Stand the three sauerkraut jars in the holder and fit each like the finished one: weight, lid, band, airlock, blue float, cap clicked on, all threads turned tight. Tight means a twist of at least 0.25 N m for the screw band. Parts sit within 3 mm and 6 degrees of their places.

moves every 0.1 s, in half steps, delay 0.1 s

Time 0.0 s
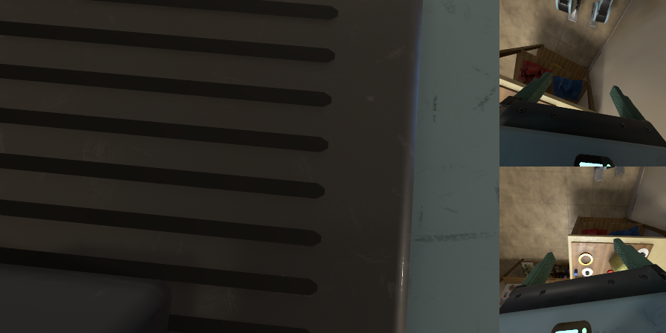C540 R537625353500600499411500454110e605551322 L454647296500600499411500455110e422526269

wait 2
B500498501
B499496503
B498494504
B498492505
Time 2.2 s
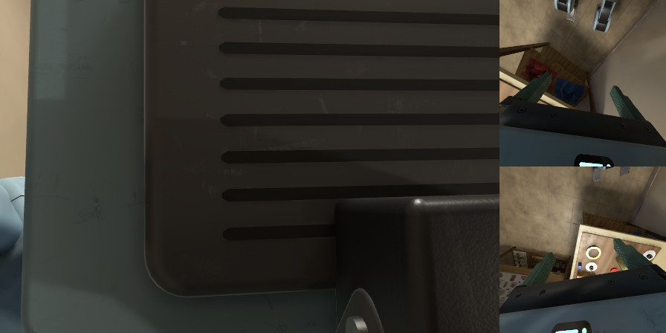C540 R551625372500600499422500437110e623551354 L482647299501600500421500438110e454526267

B493467524
B493465525
B493465525
B493464526
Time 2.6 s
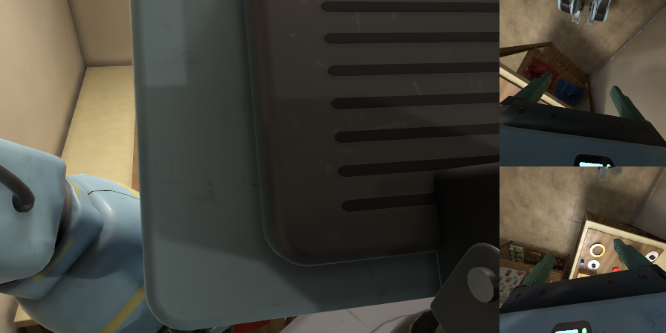C540 R556625381500600499427500432110e629551368 L492647303501600500426500432110e467526268

B493463527
B492462527
B492462527
B492462528
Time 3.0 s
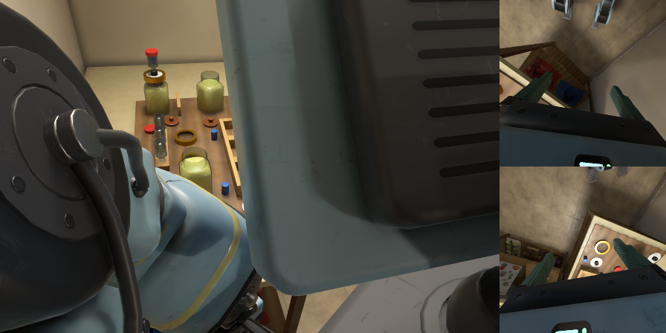C540 R559625389500600499432500426110e634551383 L501647306501600500432500427110e480526271

B492461528
B492460529
B492460529
B492460529
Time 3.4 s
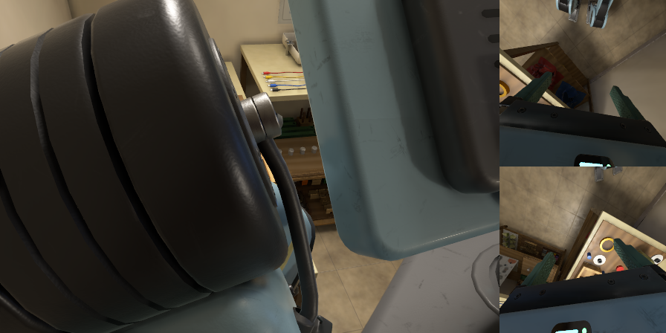C540 R563625400500600499440500420110e637551400 L514647312501600500439500420110e495526274

B492460529
B492460529
B492460529
B492460529
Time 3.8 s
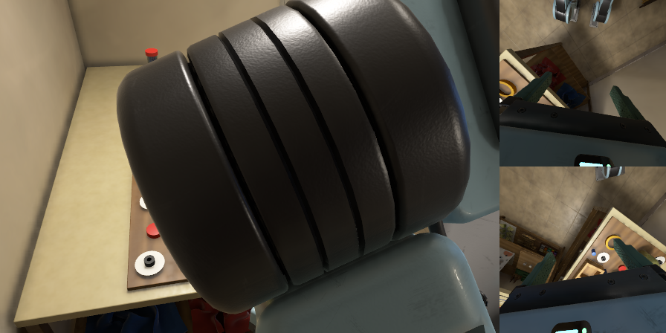C540 R565625409500600499447500415110e639551417 L523647318501600500446500416110e509526279

B492460528
B492460528
B492461528
B492461528
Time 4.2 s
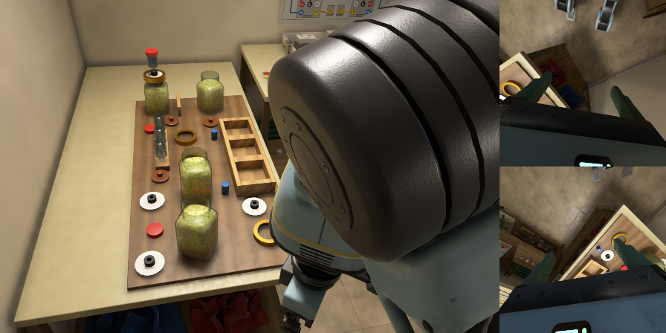C540 R567625421501600499455500411110e640551434 L534647326501600500454500411110e522526285

B492462527
B492463527
B492464526
B493464526
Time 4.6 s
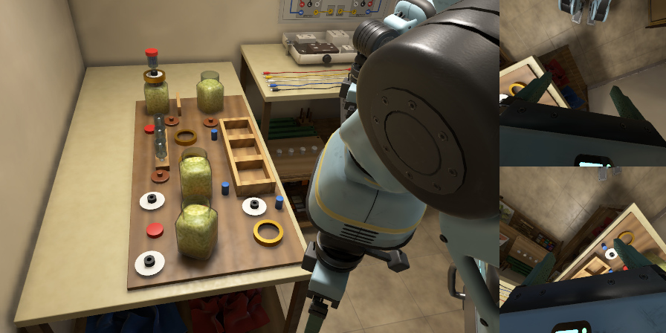C540 R568625431501600499463500407110e639551450 L543647333501600500462500408110e534526292

B493465525
B493466525
B493467524
B493468523
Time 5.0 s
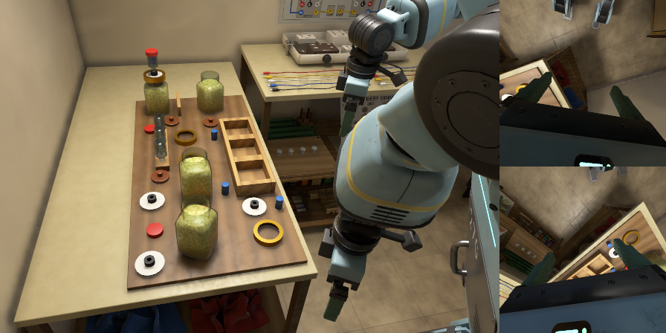C540 R567625439501600499469500405110e637551465 L549647340501600500468500405110e545526299

B493469522
B494470521
B494472520
B494473520
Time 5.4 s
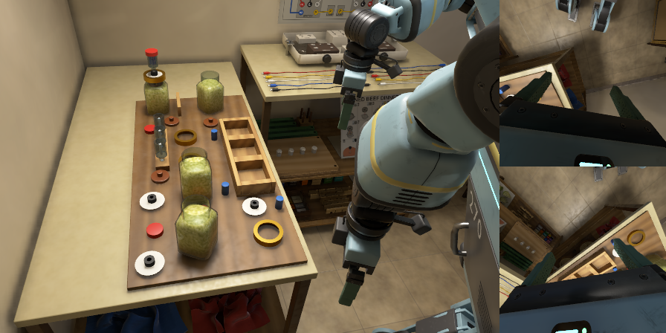C540 R567625447501600499475500403110e635551477 L555647347501600500475500403110e554526306

B495474519
B495476517
B495478516
B496479515
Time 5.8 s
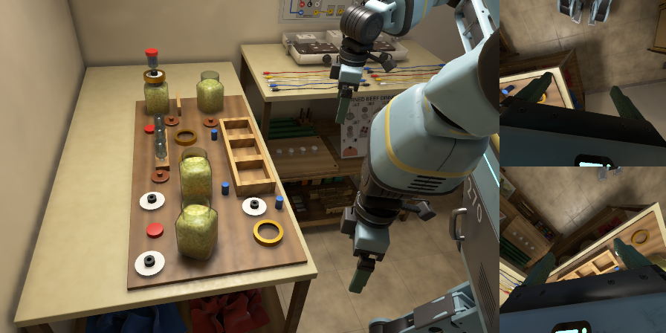C540 R566625454501600499481500402110e632551488 L560647354501600500481500402110e560526311

B496480514
B496482513
B496484512
B497486510
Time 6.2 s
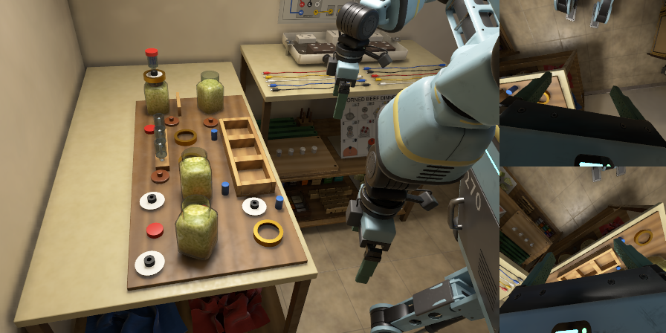C540 R565625459501600499485499401110e630551495 L563647358501600500484500401110e565526316

B497488509
B498490508
B498491506
B498493505
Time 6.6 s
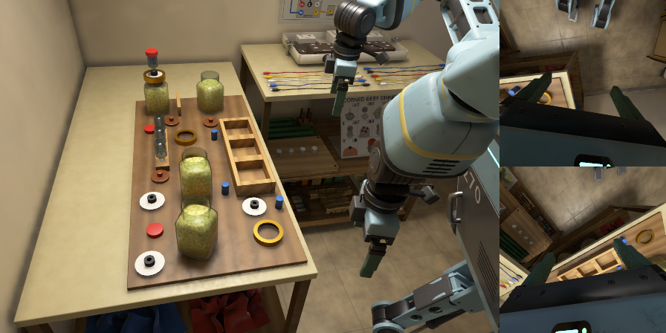C540 R564625461501600499487500401110e628551499 L565647361501600500487500401110e568526319

B499495504
B499496503
hold
B500499500
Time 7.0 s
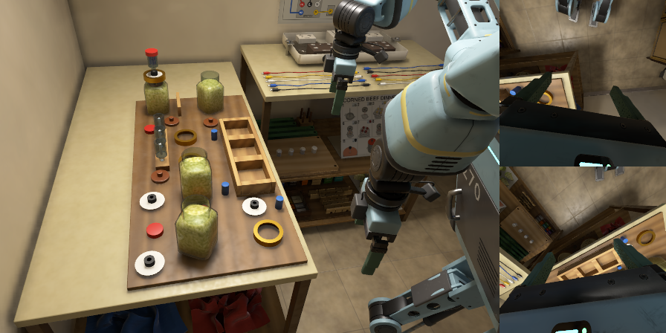C540 R564625462501600499488500401110e628551501 L565647361501600500487500401110e569526320

B501497501
B502494502
B503491503
B503489504
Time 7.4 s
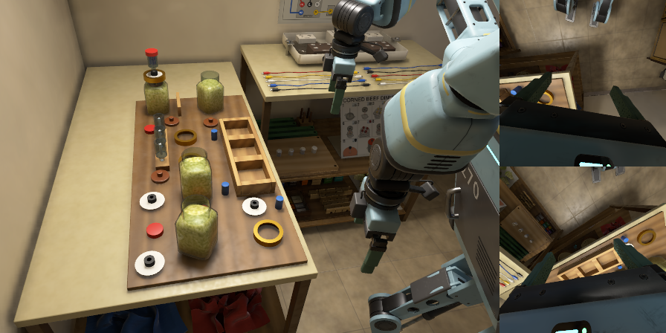C540 R563625464501600500489500401110e626551503 L565647363501600500488500401110e569526322

B503486506
B504484507
B505482508
B506479508
